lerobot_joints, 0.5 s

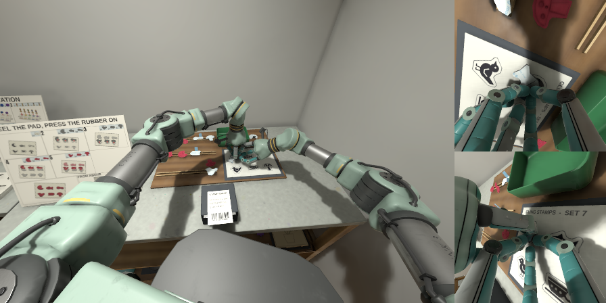R joints 74 13 -84 60 -78 53 -70, 623 105 45, 9 79 -61, -5 -61 -79, 12, tips 0 -14 146, 12 7 146, -12 7 146. L joints 84 18 -87 59 -129 106 82, 628 139 32, 0 0 -100, 27 96 0, 1, tips 0 8 143, 8 -5 144, -7 -3 144. Torso joints 297. Base. Camera 107 25 538, 71 21 -67, 28 -96 0
{"right_j1.pos": 74.4, "right_j2.pos": 12.5, "right_j3.pos": -84.2, "right_j4.pos": 60.2, "right_j5.pos": -77.7, "right_j6.pos": 53.3, "right_j7.pos": -70.3, "right_grip.pos": 8, "right_thumb_x.pos": 0.0, "right_thumb_y.pos": -14.2, "right_thumb_z.pos": 146.4, "right_index_x.pos": 11.7, "right_index_y.pos": 7.0, "right_index_z.pos": 146.5, "right_middle_x.pos": -11.7, "right_middle_y.pos": 6.8, "right_middle_z.pos": 146.4, "left_j1.pos": 83.9, "left_j2.pos": 17.7, "left_j3.pos": -87.1, "left_j4.pos": 59.3, "left_j5.pos": -129.5, "left_j6.pos": 106.2, "left_j7.pos": 82.5, "left_grip.pos": 1, "left_thumb_x.pos": 0.0, "left_thumb_y.pos": 8.3, "left_thumb_z.pos": 143.2, "left_index_x.pos": 8.2, "left_index_y.pos": -4.6, "left_index_z.pos": 144.1, "left_middle_x.pos": -7.5, "left_middle_y.pos": -3.0, "left_middle_z.pos": 143.5, "t1.pos": 296.9, "forward.pos": 0.0, "left.pos": 0.0, "turn_left.pos": 0.0}

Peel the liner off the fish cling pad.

{"right_j1.pos": 74.7, "right_j2.pos": 17.0, "right_j3.pos": -84.3, "right_j4.pos": 65.7, "right_j5.pos": -78.1, "right_j6.pos": 53.1, "right_j7.pos": -68.7, "right_grip.pos": 8, "right_thumb_x.pos": 0.0, "right_thumb_y.pos": -13.5, "right_thumb_z.pos": 146.3, "right_index_x.pos": 11.4, "right_index_y.pos": 6.8, "right_index_z.pos": 145.9, "right_middle_x.pos": -11.8, "right_middle_y.pos": 7.0, "right_middle_z.pos": 146.4, "left_j1.pos": 84.9, "left_j2.pos": 17.9, "left_j3.pos": -87.2, "left_j4.pos": 59.6, "left_j5.pos": -129.1, "left_j6.pos": 107.1, "left_j7.pos": 82.2, "left_grip.pos": 20, "left_thumb_x.pos": 0.0, "left_thumb_y.pos": 25.4, "left_thumb_z.pos": 146.7, "left_index_x.pos": 22.2, "left_index_y.pos": -13.2, "left_index_z.pos": 146.7, "left_middle_x.pos": -22.9, "left_middle_y.pos": -13.1, "left_middle_z.pos": 147.1, "t1.pos": 296.8, "forward.pos": 0.0, "left.pos": 0.1, "turn_left.pos": 0.0}
